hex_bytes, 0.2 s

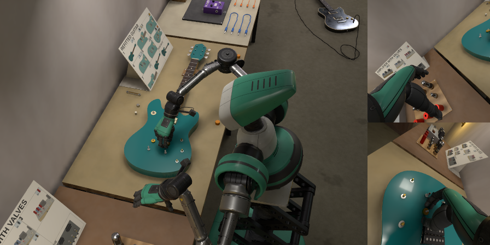R -114 1341 1108, -2 100 2, -50 1 -87, 28, tips 15 25 125, 23 67 125, 6 68 125, -10 40 65, -21 39 59. L -132 1142 668, 0 100 0, 93 0 -36, 96, tips 15 12 123, 21 -106 124, 4 -106 125, -13 -107 122, -28 -104 102. Base. Camera 1400, -2 74 68, 100 3 0

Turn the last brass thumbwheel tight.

8057FE8098168092EEB2C800800800800800800800800800800800800800800800800800800800800800000800800800800800800800800800800800800800800800800800800
